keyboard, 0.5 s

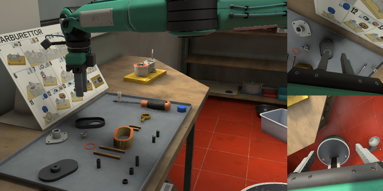R 336 145 1358, 0 100 0, 60 0 80, 110. L -184 301 862, 1 100 0, 8 0 100, 32. Base. Camera 404, 0 34 94, 100 -1 0

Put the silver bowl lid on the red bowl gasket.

L> a41 f14 s105 q16
